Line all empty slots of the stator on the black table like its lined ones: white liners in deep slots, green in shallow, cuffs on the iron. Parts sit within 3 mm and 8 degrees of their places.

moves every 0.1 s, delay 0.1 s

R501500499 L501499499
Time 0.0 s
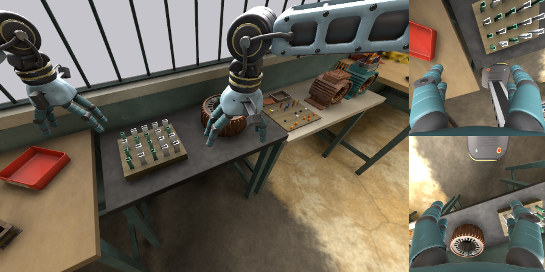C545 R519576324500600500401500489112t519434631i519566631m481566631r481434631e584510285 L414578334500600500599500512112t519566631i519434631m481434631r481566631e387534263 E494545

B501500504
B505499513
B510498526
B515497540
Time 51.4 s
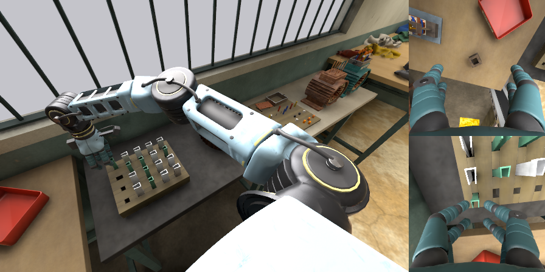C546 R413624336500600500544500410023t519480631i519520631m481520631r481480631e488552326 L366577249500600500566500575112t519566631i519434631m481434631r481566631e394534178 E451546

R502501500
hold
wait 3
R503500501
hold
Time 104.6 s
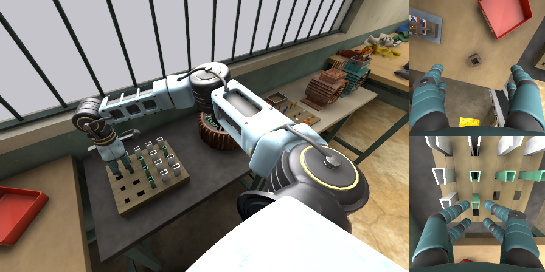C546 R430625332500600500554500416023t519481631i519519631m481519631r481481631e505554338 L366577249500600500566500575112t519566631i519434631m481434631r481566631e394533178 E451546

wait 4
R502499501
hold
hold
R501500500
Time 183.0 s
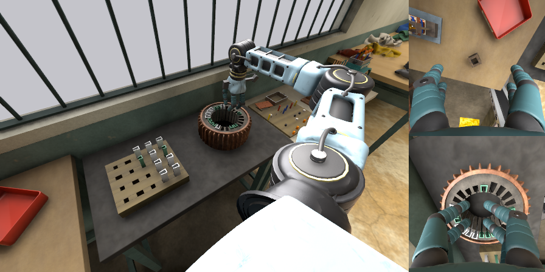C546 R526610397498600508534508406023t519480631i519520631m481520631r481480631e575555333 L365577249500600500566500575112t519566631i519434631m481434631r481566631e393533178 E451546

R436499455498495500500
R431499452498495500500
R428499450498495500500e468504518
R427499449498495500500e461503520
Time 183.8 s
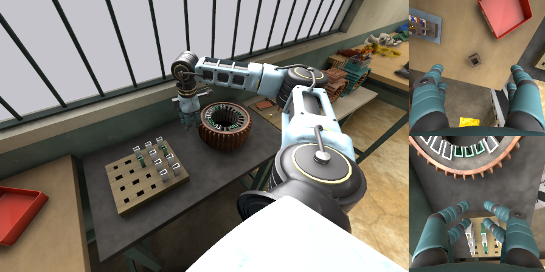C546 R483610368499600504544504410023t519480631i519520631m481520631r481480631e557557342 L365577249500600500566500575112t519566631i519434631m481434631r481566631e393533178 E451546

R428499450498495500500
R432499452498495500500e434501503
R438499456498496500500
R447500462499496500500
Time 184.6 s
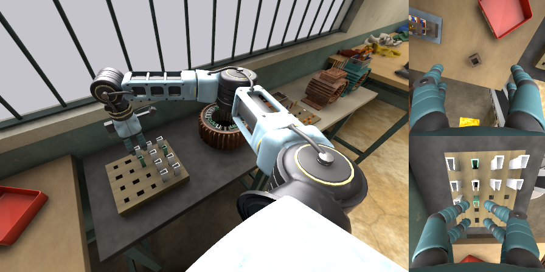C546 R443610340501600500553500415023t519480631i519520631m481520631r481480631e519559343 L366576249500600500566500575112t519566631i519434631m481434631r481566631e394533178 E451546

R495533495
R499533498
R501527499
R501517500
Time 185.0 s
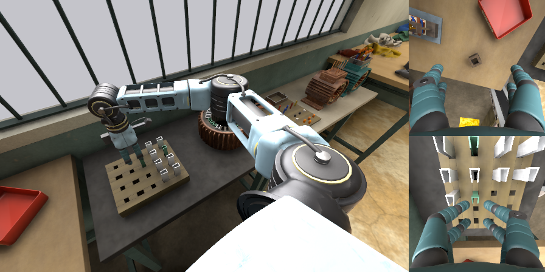C546 R439619338500600500554500416023t519480631i519520631m481520631r481480631e516563342 L365576249500600500566500575112t519566631i519434631m481434631r481566631e394533178 E451546

R501509500
R501503500
hold
hold
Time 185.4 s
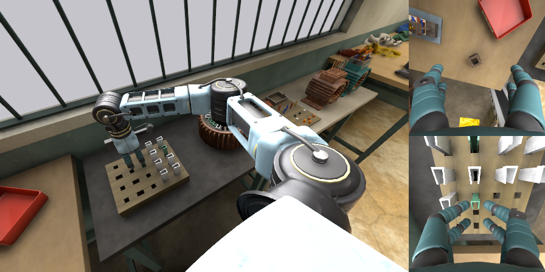C546 R439624338500600500554500416023t519480631i519520631m481520631r481480631e516565342 L365576249500600500566500575112t519566631i519434631m481434631r481566631e394533178 E451546

hold
hold
R502499500
R502500501
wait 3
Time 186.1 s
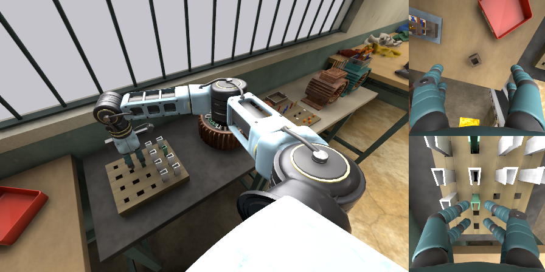C546 R440624338500600500554500416023t519480631i519520631m481520631r481480631e516565342 L365576249500600500566500575112t519566631i519434631m481434631r481566631e394533178 E451546

Rt500504500i500495500m500496500r500504500
hold
Rt500504500i500495500
Rt500504500i500495500m500496500r500504500
Rt500504500i500495500m500496500r500504500
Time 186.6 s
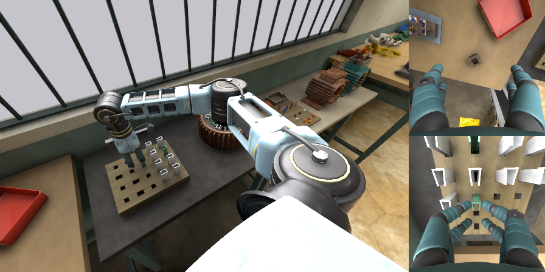C546 R440624338500600500554500416015t519484631i519515631m481516631r481484631e516565342 L365576249500600500566500575112t519566631i519434631m481434631r481566631e394533178 E451546

Rt500502500i500498500m500496500
Rt500499500i500500499m500496501r500504501
Rm500496501r500504501
Rm500496500r500504500
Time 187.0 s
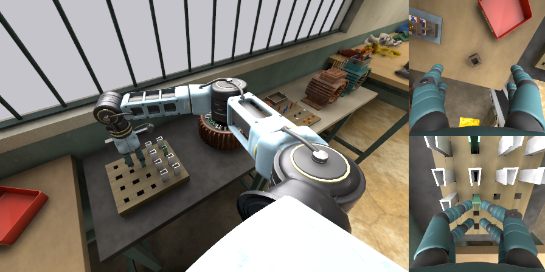C546 R440624338500600500554500416012t519486631i519514631m481512631r481488631e516565342 L365576249500600500566500575112t519566631i519434631m481434631r481566631e394533178 E451546

Rm500494500r500506500
Ri500500501m500494500r500506500
Rt500504499i500495499m500495498r500505498
Rt500508497i500489496m500490495r500510495
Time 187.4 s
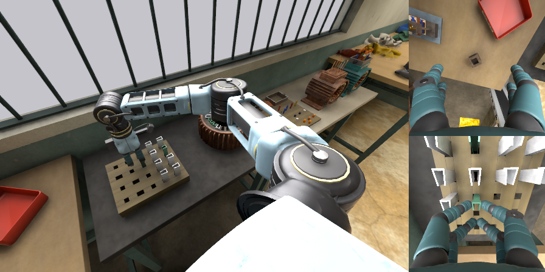C546 R440624338500600500554500416014t519485631i519514631m481507632r481493632e516565342 L365576249500600500566500575112t519566631i519434631m481434631r481566631e394533178 E451546

Rt500511496i500484494m500486492r500514492
R501497499
R501489499i500486494
R501477499
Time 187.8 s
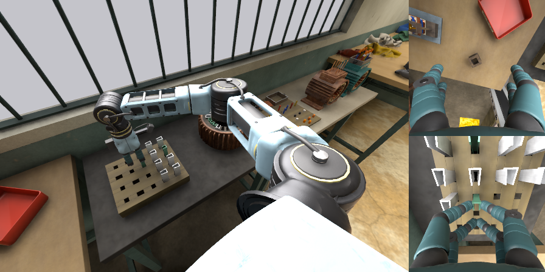C546 R440624338500600500554500416009t519487630i519512631m481505631r481494631e516565342 L365576249500600500566500575112t519566631i519434631m481434631r481566631e394533178 E451546

R501459500
R501443500
R503435501
R506438502
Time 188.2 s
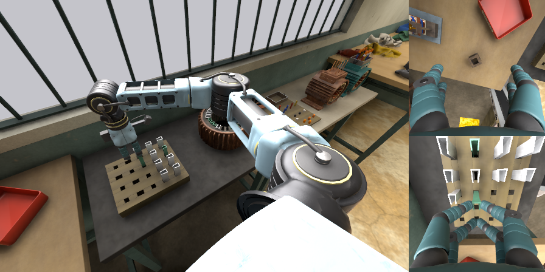C546 R440613338500600500553500415009t519487630i519512631m481505631r481494630e516560342 L366576249500600500566500575112t519566631i519434631m481434631r481566631e394533178 E451546

R512453507
R520471513
R532487520
R543495527
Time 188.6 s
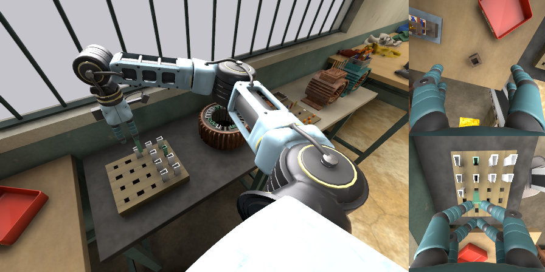C546 R443596340500600500554500416009t519487630i519512631m481505631r481494630e519554343 L366576249500600500566500575112t519566631i519434631m481434631r481566631e394533178 E451546

R554499535
R563500541500499499500
R570500545
R573500547
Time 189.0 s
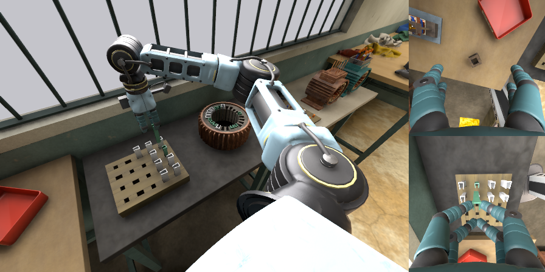C546 R458595351500600500554500416009t519487630i519512631m481505631r481494630e534554345 L365576249500600500566500575112t519566631i519434631m481434631r481566631e394533178 E451546

R574500548
R574500549500500498500
R575500549
R575500549
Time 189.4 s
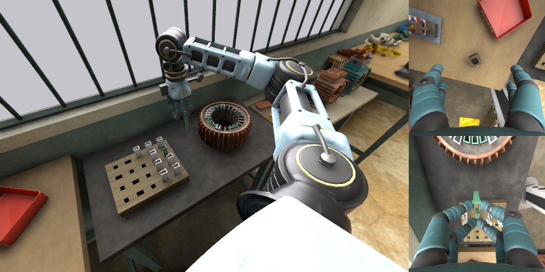C546 R482595367500600500554500416009t519487630i519512631m481505631r481494630e554554343 L365576249500600500566500575112t519566631i519434631m481434631r481566631e393533178 E451546

R575500548
R574499548
R571499546500499498500
R566500542
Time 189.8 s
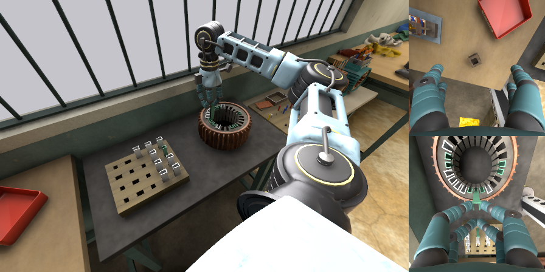C546 R507595384501600499554499416009t519487630i519512631m481505631r481494630e566554338 L365576249500600500566500575112t519566631i519434631m481434631r481566631e393533178 E451546

R556500536
R546501530
R534503522
R524506515501500498500
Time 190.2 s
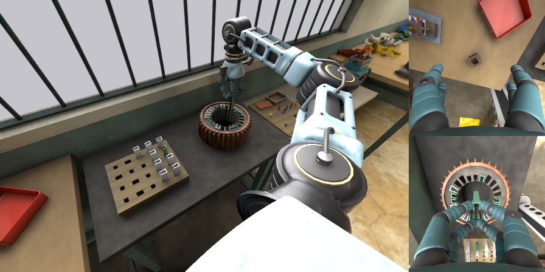C546 R527595397502600498555498416009t519487630i519512631m481505631r481494630e570554336 L365576249500600500566500575112t519566631i519434631m481434631r481566631e393533178 E451546

R513508508
R506508503
hold
hold
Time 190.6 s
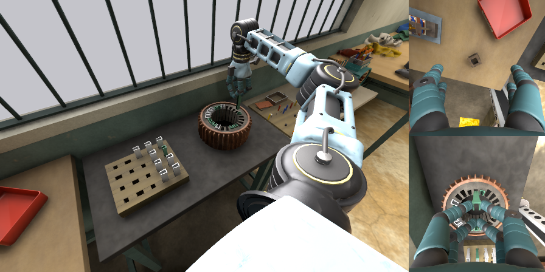C546 R533597401503600499555497416009t519487630i519512631m481505631r481494630e570554336 L365576249500600500566500575112t519566631i519434631m481434631r481566631e393533178 E451546

R500500499
hold
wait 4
R499498497
hold
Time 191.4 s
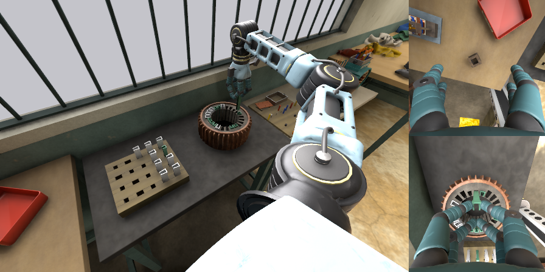C546 R533598401504600499555497416009t519487630i519512631m481505631r481494630e570554336 L365576249500600500566500575112t519566631i519434631m481434631r481566631e393533178 E451546

hold
hold
hold
R501503499499500501500
R502506499499499502500
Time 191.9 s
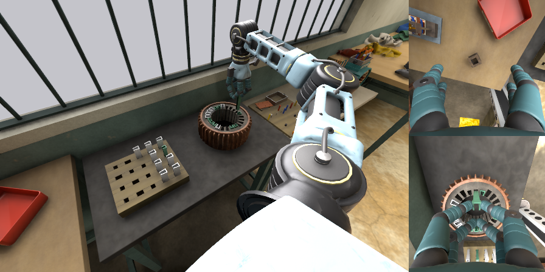C546 R533598401504600499555497416009t519487630i519512631m481505631r481494630e570554336 L365576249500600500566500575112t519566631i519434631m481434631r481566631e393533178 E451546

R502508499499499502500
R502507499
R501506499
R501505499
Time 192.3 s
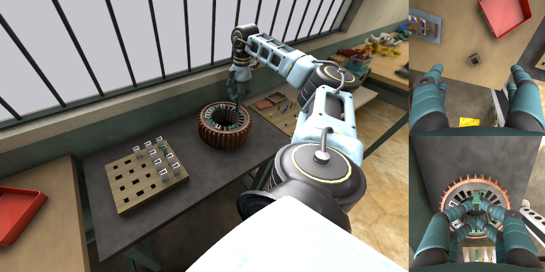C546 R534601401502600498556497417009t519487630i519512631m481505631r481494630e570554336 L365576249500600500566500575112t519566631i519434631m481434631r481566631e393533178 E451546

R500505499
R500505499
hold
hold
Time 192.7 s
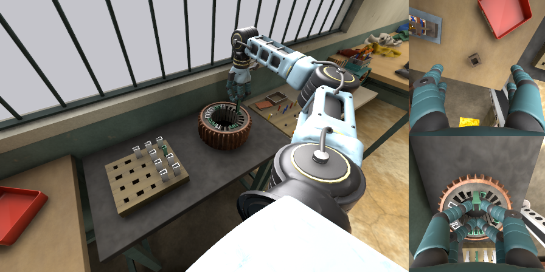C546 R534603401502600498556497417009t519487630i519512631m481505631r481494630e570555336 L365576249500600500566500575112t519566631i519434631m481434631r481566631e393533178 E451546

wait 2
R501502498
R501503498
hold
R500502499
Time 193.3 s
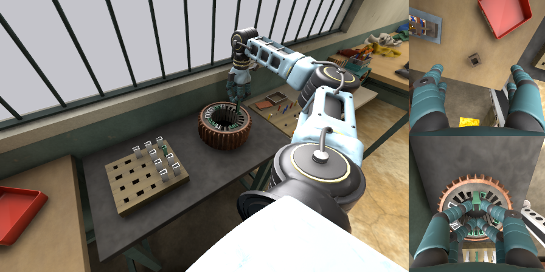C546 R534603401502600498556497417009t519487630i519512631m481505631r481494630e571555336 L365576249500600500566500575112t519566631i519434631m481434631r481566631e393533178 E451546

hold
Rt500508497i500485493
hold
hold
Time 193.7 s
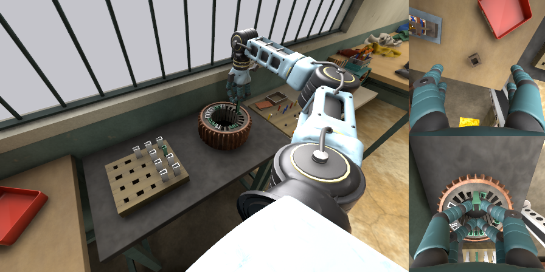C546 R533604401502600498556497417009t519487630i519512631m481505631r481494630e571555336 L365576249500600500566500575112t519566631i519434631m481434631r481566631e393533178 E451546

R501504499
R501508499
R501515499
R501522499
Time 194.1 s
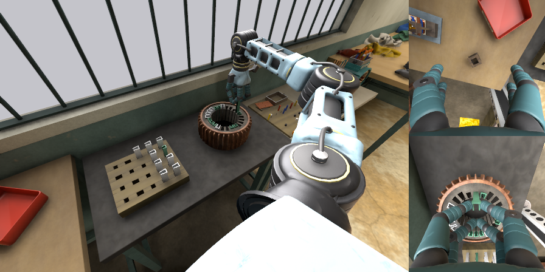C546 R534605401502600498556497417009t519487630i519512630m481505631r481494630e571555336 L365576249500600500566500575112t519566631i519434631m481434631r481566631e393533179 E451546

R500527498
R500528499
R500524499
R501518499
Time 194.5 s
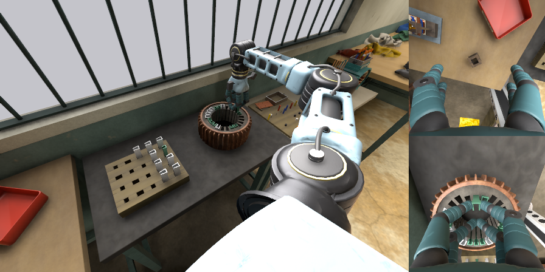C546 R534613401502600498556497417009t519487630i519512630m481505631r481494630e571556336 L365576249500600500566500575112t519566631i519434631m481434631r481566631e393533179 E451546

hold
hold
R500502498
hold
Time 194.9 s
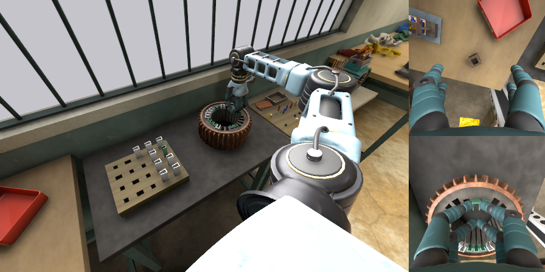C546 R534616401502600498556497417009t519487630i519512630m481505631r481494630e571556336 L365576249500600500566500575112t519566631i519434631m481434631r481566631e393533178 E451546

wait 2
Rt500504499i500493497m500493497r500507497
Rt499500500i500501500m500501500r500501500
Rt500498500i500502500m500502500r500498500
Rt500496500i500504500m500504500r500496500
Rt500493500i500507500m500511500r500488500
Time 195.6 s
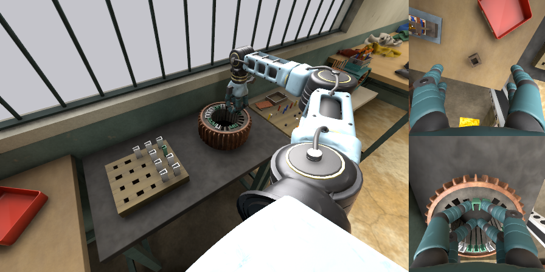C546 R534617401502600498556497417012t518485631i519514631m481507631r481493631e571556335 L365576249500600500566500575112t519566631i519434631m481434631r481566631e393533178 E451546

Rt500493500m500511500
Rt500498500i500503500r500491500
Rt500501500
R500494499m500502500
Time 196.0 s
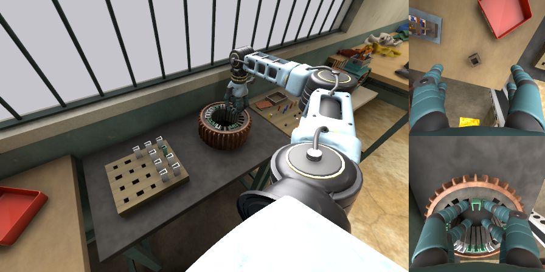C546 R534617401502600498556497417025t518479631i519520631m481517631r481483631e571556335 L365576249500600500566500575112t519566631i519434631m481434631r481566631e393533178 E451546

R500485500
R499481502502500502500
R498484507505501504500
R497491510507501505500
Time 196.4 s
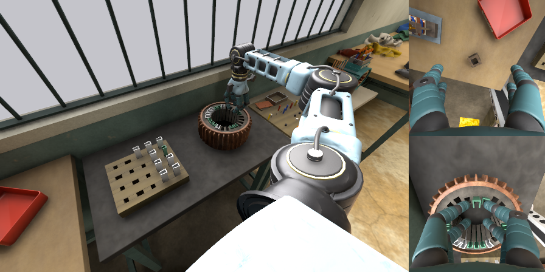C546 R533613401501600498556498417023t518480631i519520631m481519631r481481631e571556335 L365576249500600500566500575112t519566631i519434631m481434631r481566631e393533178 E451546

R497496511508501505500
R497503508506501504500
R499510504
R500514501
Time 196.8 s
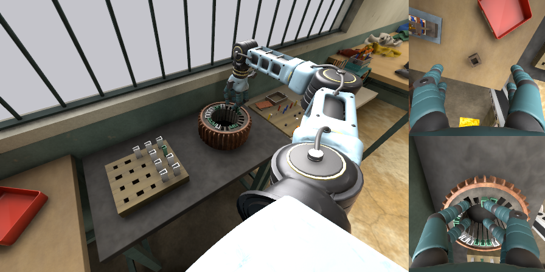C546 R532612405496600506555507417023t518480631i519520631m481519631r481481631e572556335 L365576249500600500566500575112t519566631i519434631m481434631r481566631e393533178 E451546

R501515500501500500500
R500513499i500501501
Ri500502501
hold
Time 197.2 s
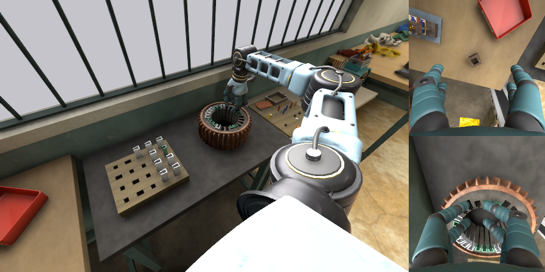C546 R532616406495600507554509416022t518480631i519518630m481519631r481481631e572556335 L365576249500600500566500575112t519566631i519434631m481434631r481566631e393533179 E451546

Ri500502501
hold
Ri500503502
R501499499
R500490499
R499481498
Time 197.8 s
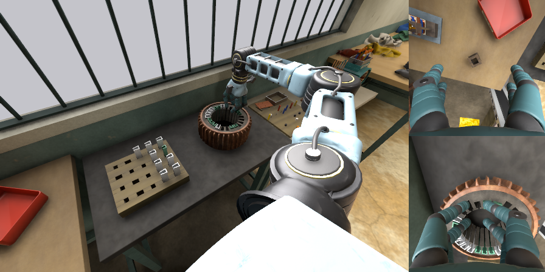C546 R532617406496600508554509417022t518480631i519519631m481519631r481481631e572556335 L365576249500600500566500575112t519566631i519434631m481434631r481566631e393533179 E451546

R495477496i500501500
R489479492i500499499
R479486486499500500500
R469493480
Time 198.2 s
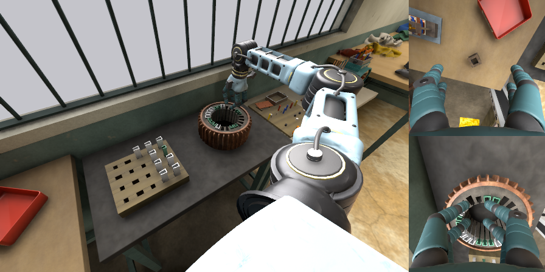C546 R531611405495600508554509417024t518480631i519521632m481519631r481481631e572555334 L365576249500600500566500575112t519566631i519434631m481434631r481566631e393533178 E451546

R457498474498500499500
R447499469
R437499463
R431499459499500499500
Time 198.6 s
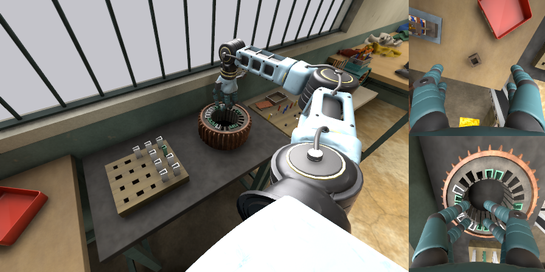C546 R518609397496600506554507416023t518480631i519520631m481519631r481481631e570556336 L365576249500600500566500575112t519566631i519434631m481434631r481566631e393533178 E451546

R426499456498500499500
R425499455e459507517
R424499455498500500500e454505516
R425499455498500500500
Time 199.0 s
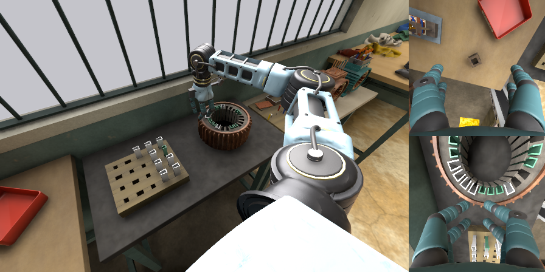C546 R494609384498600505554505416023t518480631i519520631m481519631r481481631e560558341 L365576249500600500566500575112t519566631i519434631m481434631r481566631e393533178 E451546

R425499455498500500500
R425499455
R425499456498500500500
R427499457
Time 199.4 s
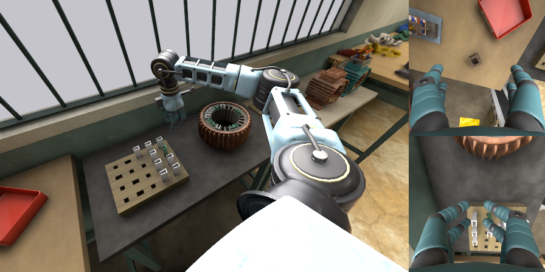C546 R469609369499600503554503416023t518480631i519520631m481519631r481481631e543560345 L365576249500600500566500575112t519566631i519434631m481434631r481566631e393533178 E451546

R432500459498501499500
R439500463
R450500469
R460502476
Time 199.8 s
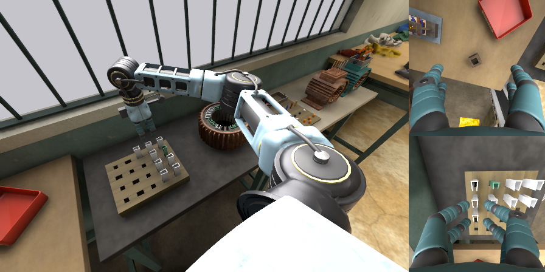C546 R445609355500600501553501415023t518480631i519520631m481519631r481481631e521562343 L365576249500600500566500575112t519566631i519434631m481434631r481566631e394533178 E451546

R473510483
R482519489499500501500
R491529494
R497534497
